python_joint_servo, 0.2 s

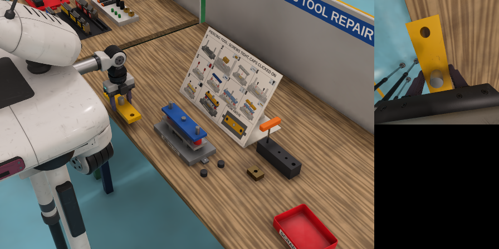R joints -108 90 91 107 90 89 90, 526 393 55, 0 0 -100, 100 0 0, 56. Torso joints 662. Base. Camera -26 -871 1140, 42 62 -66, 82 -57 -1
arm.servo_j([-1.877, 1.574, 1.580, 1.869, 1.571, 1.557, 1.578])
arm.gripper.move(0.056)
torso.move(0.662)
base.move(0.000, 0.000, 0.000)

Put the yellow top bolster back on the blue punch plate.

arm.servo_j([-1.844, 1.608, 1.538, 1.935, 1.527, 1.585, 1.481])
arm.gripper.move(0.046)
